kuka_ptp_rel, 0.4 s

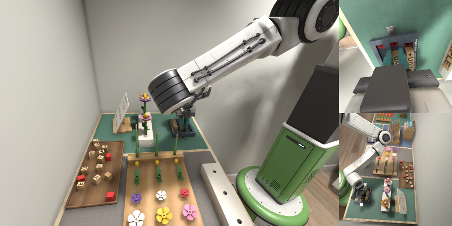R joints 2 62 132 126 137 79 -42, 445 -296 41, 0 0 -100, 98 -20 0, 19. Torso joints 570. Base. Camera 798 305 508, -35 -79 -49, -93 36 8

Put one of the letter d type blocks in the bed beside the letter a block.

PTP_REL {A1 1.59, A2 -0.53, A3 -1.34, A4 -1.29, A5 -0.77, A6 0.22, A7 0.05}
GRIP(13.1)
